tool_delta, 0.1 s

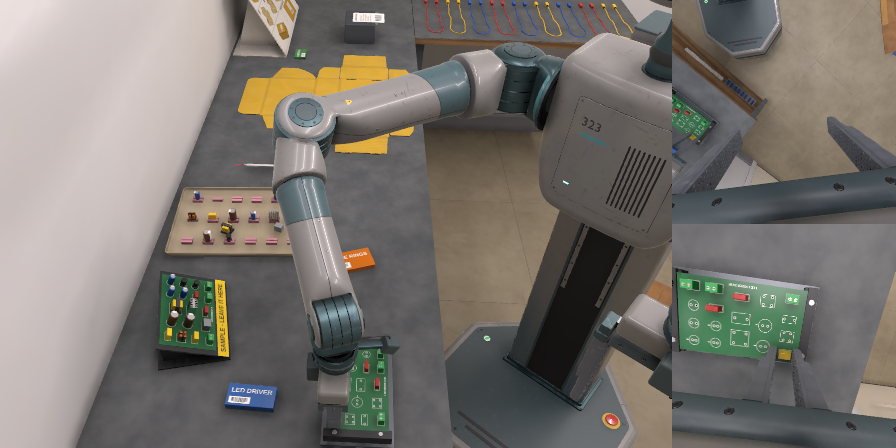R 4 946 529, 0 100 0, -6 0 -100, 23. L 350 630 337, 0 100 0, 73 0 -69, 128. Base. Camera 992, 0 68 73, 100 -1 0

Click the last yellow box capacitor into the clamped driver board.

R501500495500500500509 L500500500 B500500500
